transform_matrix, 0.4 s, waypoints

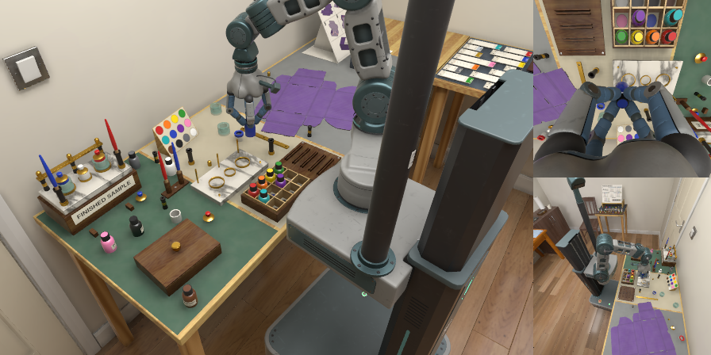R 458 -7 940, 1 0 -100, 65 76 0, 15, tips 0 -15 157, 16 0 157, 0 18 157, -18 0 156. Base. Camera -266 662 1595, 53 -53 -67, -73 -68 -3
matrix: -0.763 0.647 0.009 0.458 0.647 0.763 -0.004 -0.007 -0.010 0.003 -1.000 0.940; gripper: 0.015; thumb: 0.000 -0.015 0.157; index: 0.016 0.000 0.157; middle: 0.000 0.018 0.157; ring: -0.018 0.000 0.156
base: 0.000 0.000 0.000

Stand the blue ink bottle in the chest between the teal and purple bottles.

matrix: -0.764 0.645 0.000 0.330 0.645 0.764 0.000 0.051 0.000 0.000 -1.000 0.917; gripper: 0.000; thumb: 0.000 -0.002 0.150; index: -0.004 0.000 0.145; middle: 0.000 -0.002 0.145; ring: 0.002 0.000 0.146
